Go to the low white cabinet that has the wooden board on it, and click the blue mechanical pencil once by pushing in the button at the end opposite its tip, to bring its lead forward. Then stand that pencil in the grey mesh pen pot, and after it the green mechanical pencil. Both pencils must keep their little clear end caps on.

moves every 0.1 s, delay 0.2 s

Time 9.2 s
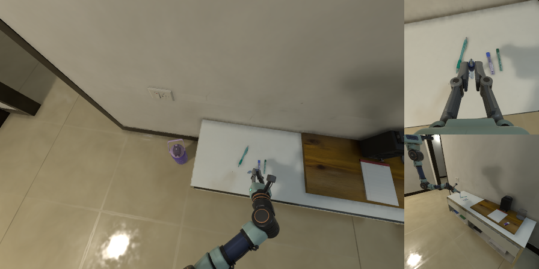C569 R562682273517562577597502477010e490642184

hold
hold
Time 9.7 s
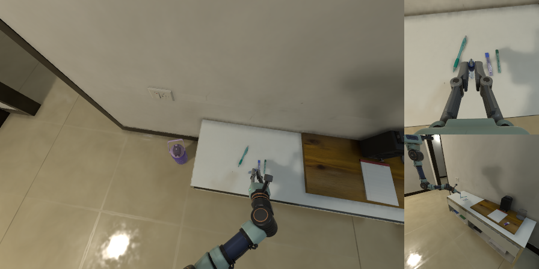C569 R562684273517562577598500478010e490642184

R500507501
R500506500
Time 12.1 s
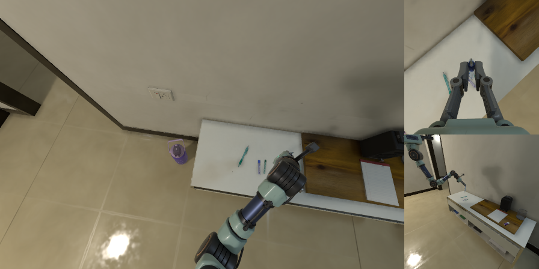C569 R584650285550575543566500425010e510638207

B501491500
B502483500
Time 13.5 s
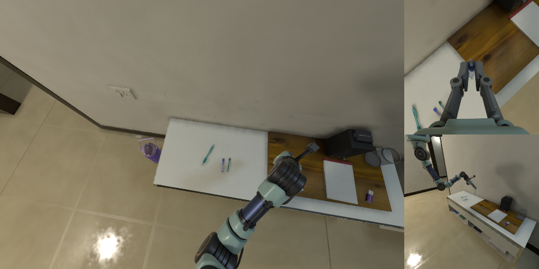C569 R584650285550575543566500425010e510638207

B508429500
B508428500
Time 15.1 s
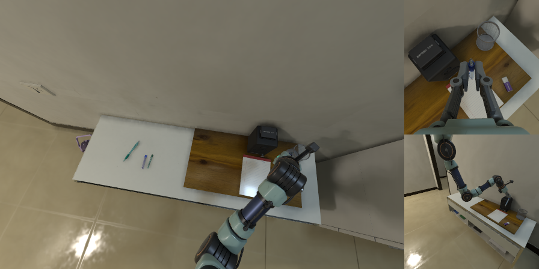C569 R584650285550575544566500425010e510638207

B501487500
hold
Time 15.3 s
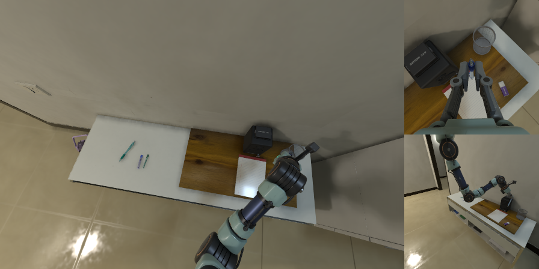C569 R584650285550575544566500425010e510638207

hold
hold
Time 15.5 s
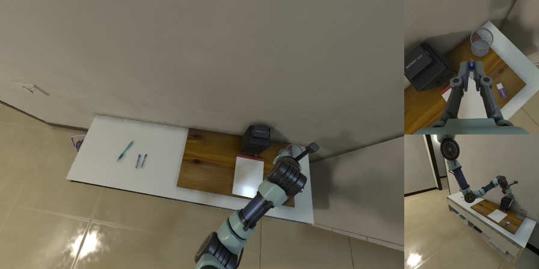C569 R584650285550575544566500425010e510638207

hold
hold
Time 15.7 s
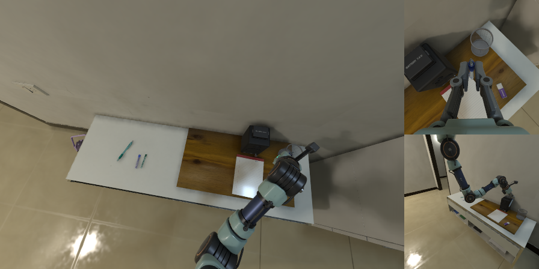C569 R584650285549575543566500425010e510638207

hold
hold
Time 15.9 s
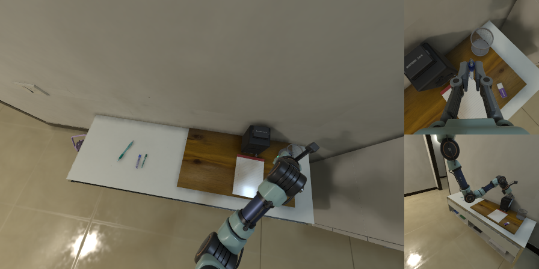C569 R584650285550575544566500425010e510638207

R510499504
R523498509501500499500
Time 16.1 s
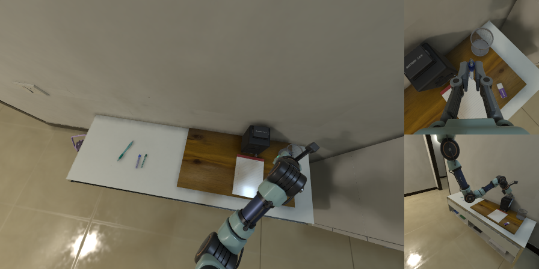C569 R584650285550575544566500425010e510638207

R537497515503500498500
R546497519504500498500
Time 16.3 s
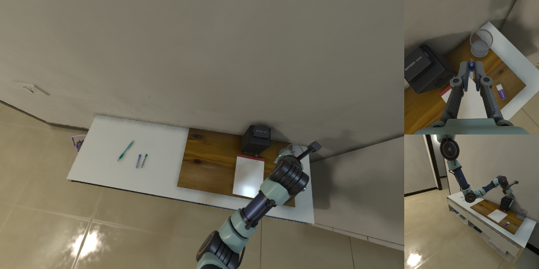C569 R589650287550575544566500425010e513636209

R549498519504501498500
R549501519504501498500
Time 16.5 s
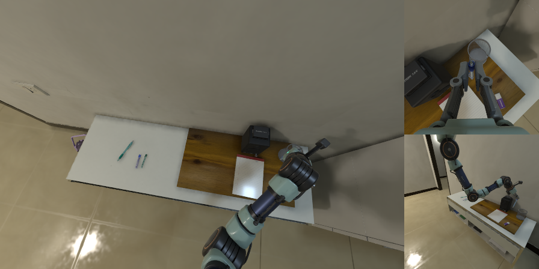C569 R598649291551573546566502425010e519633213

R541513517504500498500
R534527513503500498500
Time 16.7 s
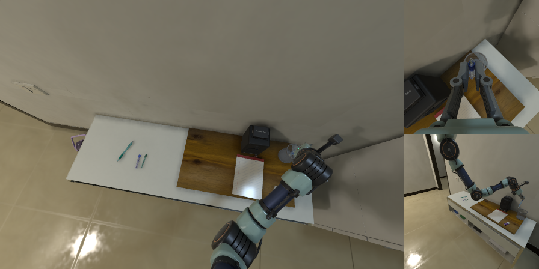C569 R609649295552571547565503424010e525629217

R518539507
R506544502501500499500
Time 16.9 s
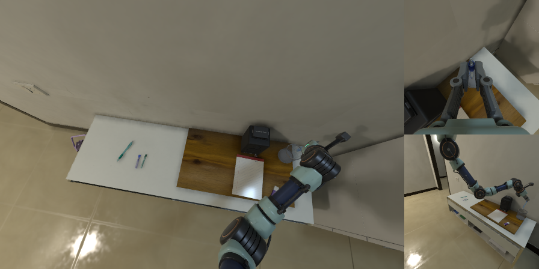C569 R616655298552570549565504424010e530626219

R499542499
R498535499
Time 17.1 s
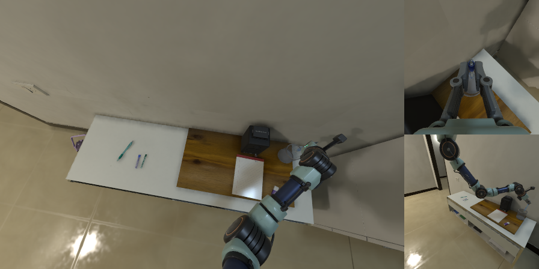C569 R618664299553569549565504424010e530626220

R499529500
R499522500
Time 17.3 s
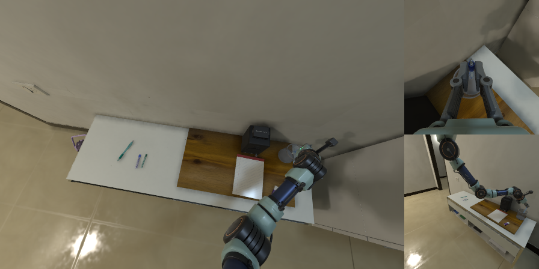C569 R618672299553569549565504424010e530626219

R500514500
R500509500
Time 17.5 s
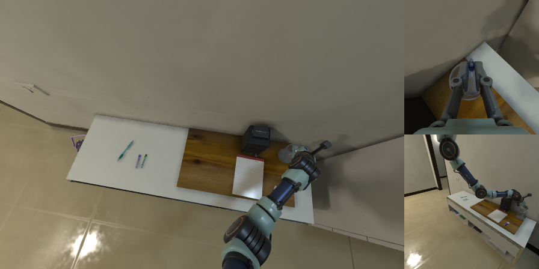C569 R618677299553569549565504424010e531626220

hold
hold
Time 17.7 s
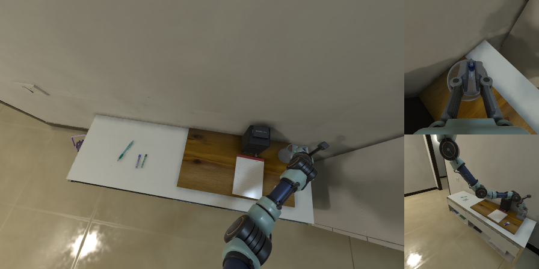C569 R618679299553569549565504424010e531625220

hold
R500500500500500500518
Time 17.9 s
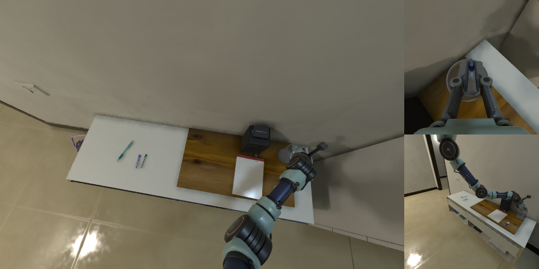C569 R618679299553569549565504424010e531625220

hold
hold
hold
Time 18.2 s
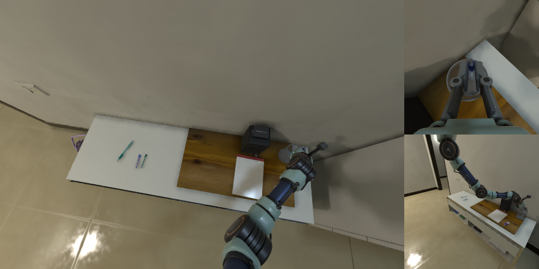C569 R618679299553569549565504424012e531625220

hold
hold
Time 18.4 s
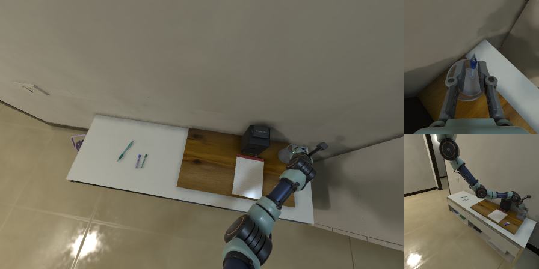C569 R618679299553569549565504424028e531625220

R499498499
R496494497
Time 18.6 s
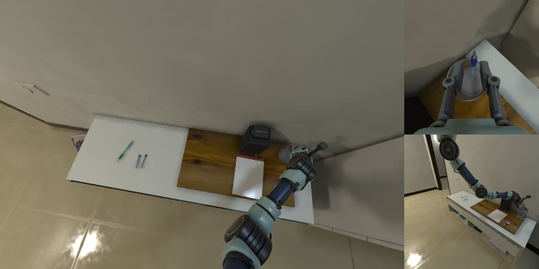C569 R618679299553569549565504424028e531625220

R491487492
R485480487
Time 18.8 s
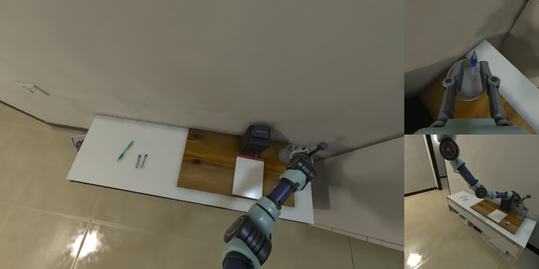C569 R617678298553569550565504424028e530626219

R479474481
R473472476499500499500
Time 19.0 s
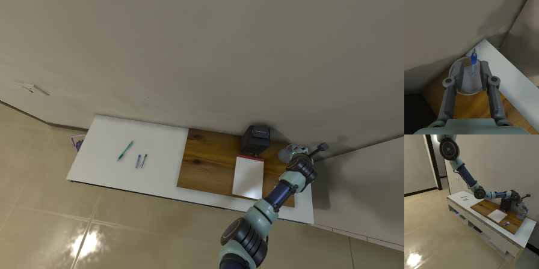C569 R614674296553569549565504424028e526629216

R470473474498500498500
R472478476498500498500
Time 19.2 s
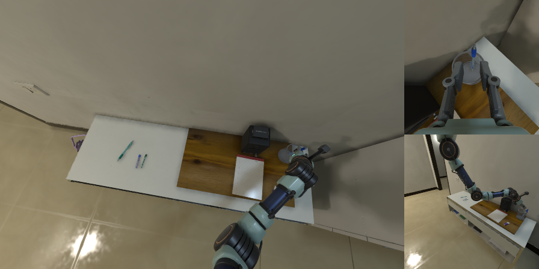C569 R609668291553569549565503424028e521633211

R479484482
R486489488499500499500
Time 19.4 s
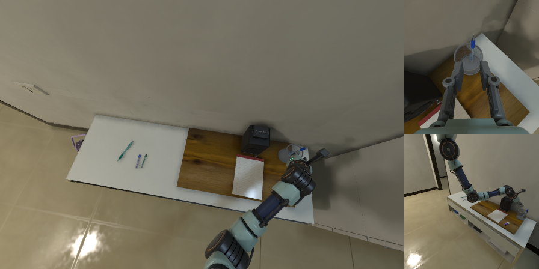C569 R602663285554569548566501424028e515636207

R493495494
R497498498
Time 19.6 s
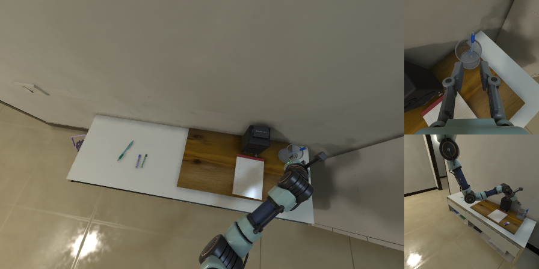C569 R599660282555569548566500424028e512638204

hold
hold
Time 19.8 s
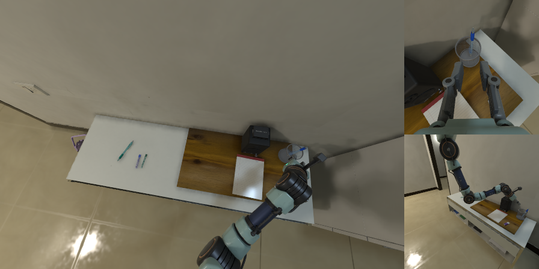C569 R598659282555569548566500424028e512638204

hold
B500504500
B500513500
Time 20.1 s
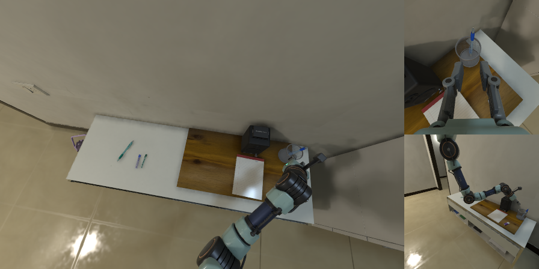C569 R598659282555569548566500424028e512638204

B500527500
B500541500
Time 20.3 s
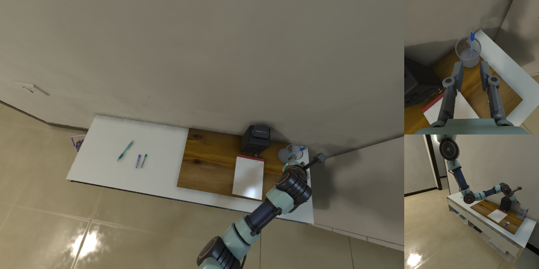C569 R598659282555569548566500425028e511638204

B499551500
B499558500
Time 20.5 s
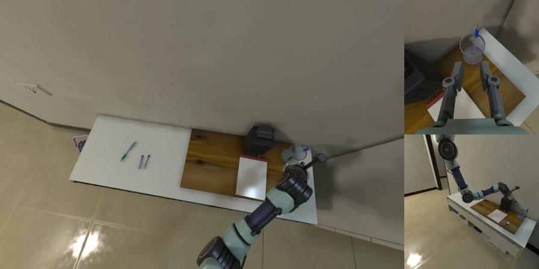C569 R598659282555569548566500425028e511638204

B500561500
B500560500
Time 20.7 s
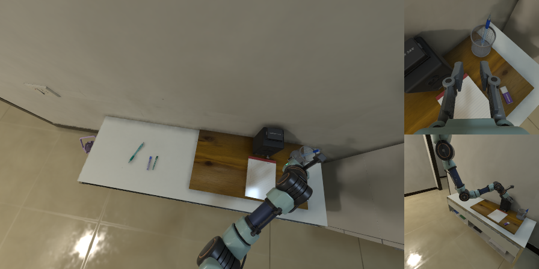C569 R598659282555569548566500425028e511638204

B500555500
B500548500
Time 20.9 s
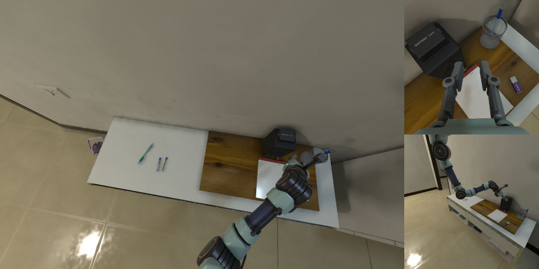C569 R598660282555569548566500424028e512638203

B500538500
B500525501
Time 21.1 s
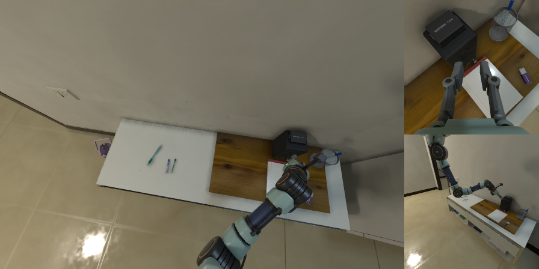C569 R598660282555569548565500424028e512638204

B500511501
hold
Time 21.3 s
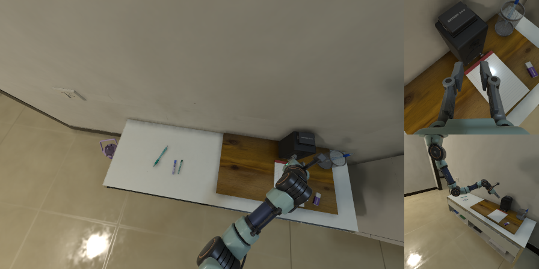C569 R598660282555569548565500424028e512638203

hold
hold
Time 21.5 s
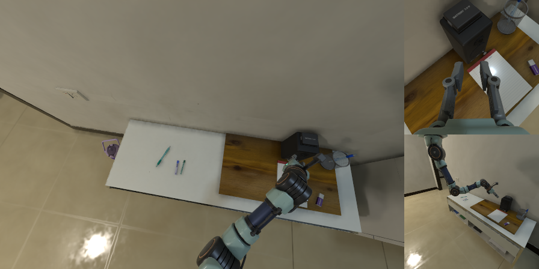C569 R598659282555569548565500424028e512638204

hold
hold
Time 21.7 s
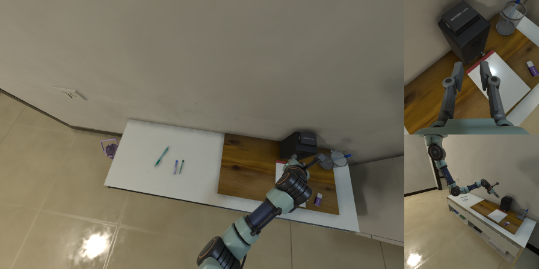C569 R598659282555569548566500424028e512638204

hold
R487502501497496498504
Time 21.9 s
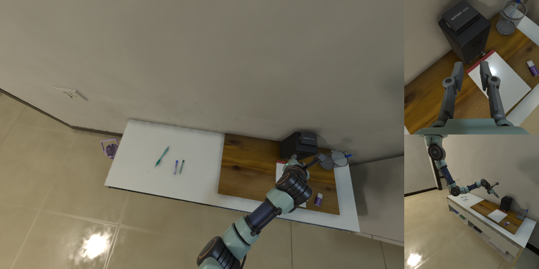C569 R598659282555569548566500424028e512638204

R472505502493491495500
R455509502489485492500
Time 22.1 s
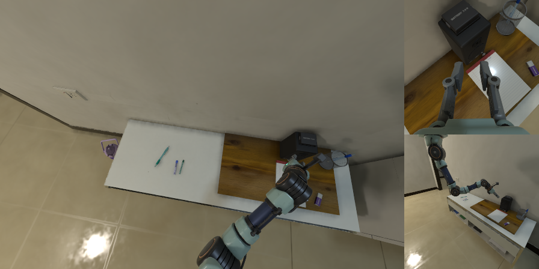C569 R596659282555569548567498426029e510638203

R445510503486481489500
R440510504483477487500
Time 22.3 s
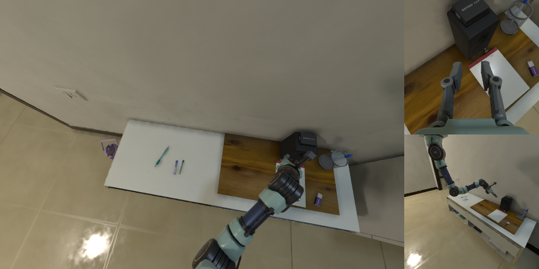C569 R587661282554569548574488434032e506640200

R440510504482474486500
R441510504482472485500
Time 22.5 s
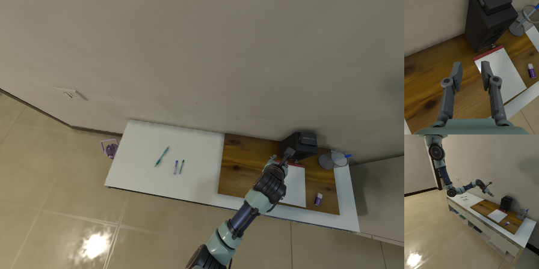C569 R574663283553570548582473450032e499641195

R440511504481471484500
R438512504480469483500
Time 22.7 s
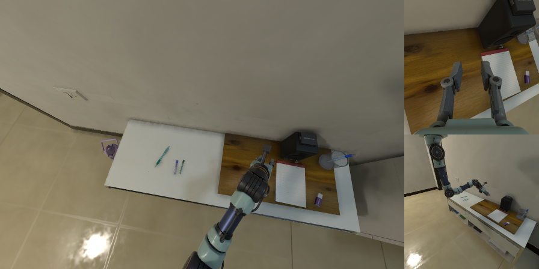C569 R561665284551571549586458471032e495642190

R439511504480469483500
R438511504480467482500
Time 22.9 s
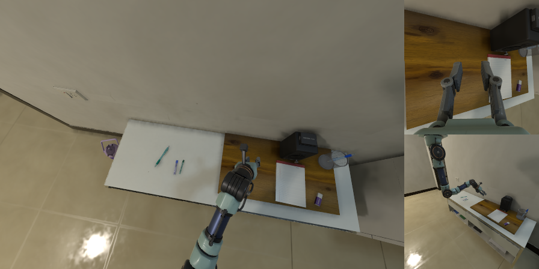C569 R548668284549572550583445498032e492642186

R439511504480466482500
R439511504480465482500
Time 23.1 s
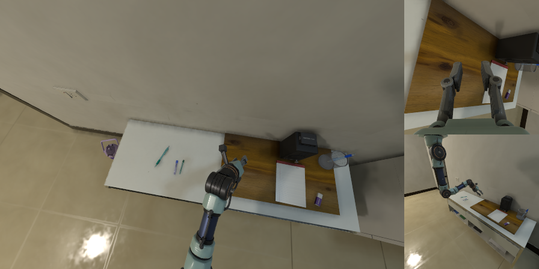C569 R535670285547572550572436525032e491642182

R438511505480465482500
R438511505481465481500
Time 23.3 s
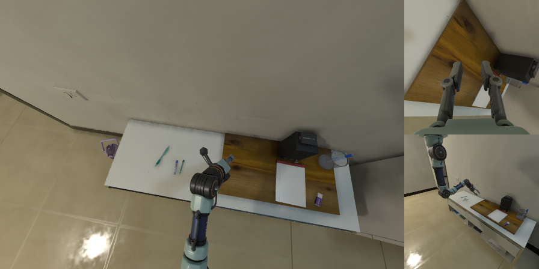C569 R522672286545574551553432551032e492642181

R438512504481465481500
R438512504482465481500
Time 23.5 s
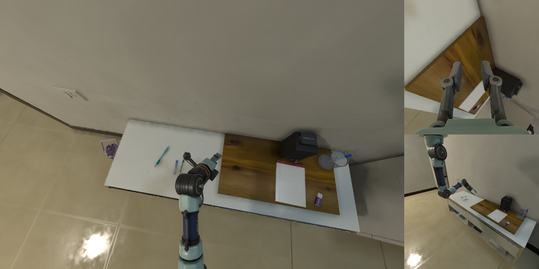C569 R508674286542575552528435571032e493642181

R439512505483466482500
R440513504484467483500
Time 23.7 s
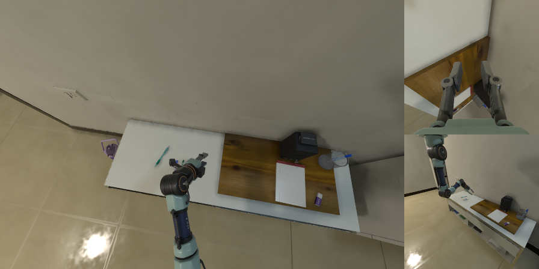C569 R495677287540575552498444583032e493642184

R438514504485467483500
R439515504486469484500
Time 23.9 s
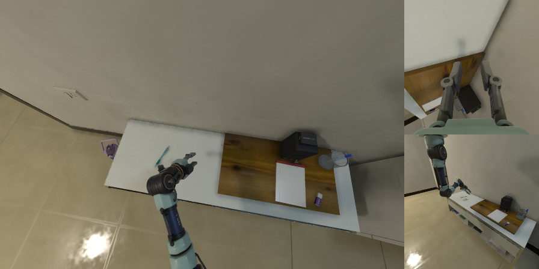C569 R482680288538576553470456585032e491642188

R440517505487470485500
R440519505488472486500
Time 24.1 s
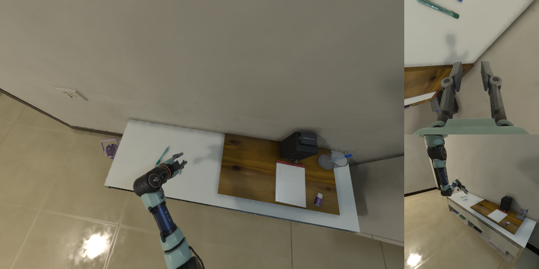C569 R469683288536577553446470579032e488642192

R443521504489474487500
R450523503491479489500
